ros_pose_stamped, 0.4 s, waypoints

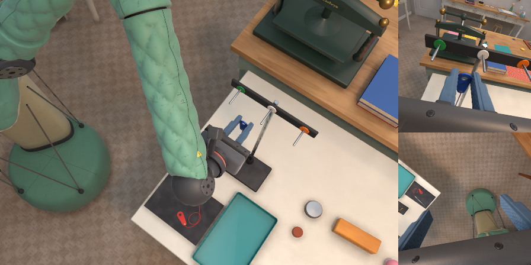R 737 121 717, 0 0 -100, 0 -100 0, 110. L 524 768 502, -53 78 -34, 83 56 0, 21. Camera 786 568 1289, -33 11 -94, 34 94 -1
right_pose: {position: {x: 0.7368, y: 0.1206, z: 0.7171}, orientation: {x: 1.000, y: 0.000, z: -0.001, w: 0.001}}
right_gripper: {position: 0.1100}
left_pose: {position: {x: 0.5237, y: 0.7678, z: 0.5017}, orientation: {x: -0.383, y: -0.723, z: -0.269, w: 0.508}}
left_gripper: {position: 0.0210}

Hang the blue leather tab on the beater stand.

right_pose: {position: {x: 0.7371, y: 0.1204, z: 0.7170}, orientation: {x: 1.000, y: 0.000, z: -0.001, w: 0.001}}
left_pose: {position: {x: 0.6121, y: 0.8278, z: 0.5015}, orientation: {x: -0.384, y: -0.722, z: -0.271, w: 0.508}}
left_gripper: {position: 0.0134}
